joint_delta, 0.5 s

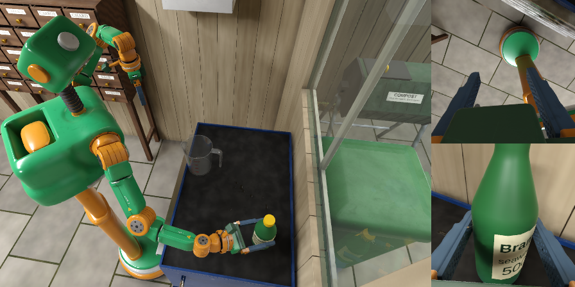R joints -13 40 46 63 -72 33 -75, 372 -576 94, 91 -33 -25, -34 -94 -2, 70. L joints 126 25 -82 104 -53 103 -108, 272 63 295, 1 2 -100, -23 -97 -2, 60. Torso joints 946. Camera 64 -731 976, 35 50 -79, 81 -59 -1

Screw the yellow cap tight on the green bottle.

R499499501502500500501494 L499503500500499501498500
